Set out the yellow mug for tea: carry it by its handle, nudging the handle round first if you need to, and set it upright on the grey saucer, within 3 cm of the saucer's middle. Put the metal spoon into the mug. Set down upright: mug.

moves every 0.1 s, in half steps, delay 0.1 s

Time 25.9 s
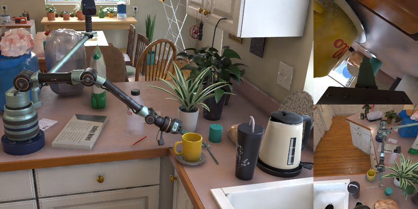C522 R556674582591542501476549584000

R522510499500500498500
hold
hold
hold
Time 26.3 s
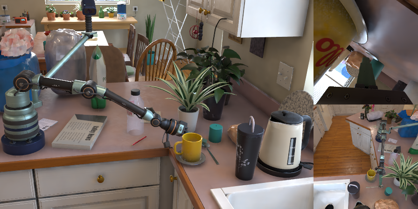C522 R559676582591541501476550584000

R502512500
R502522500
R498526500
R498518500
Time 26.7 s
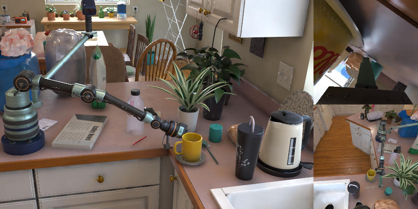C522 R559679582591541501477550584000

hold
hold
hold
R492506511499498506500
R487502522499496508500
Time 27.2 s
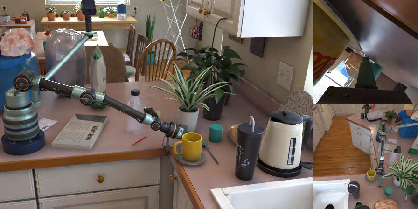C522 R560679582592540501477550584000

R481502532499496510500
R479502535501494510500
R477502535501494510500
R475502533501496510500
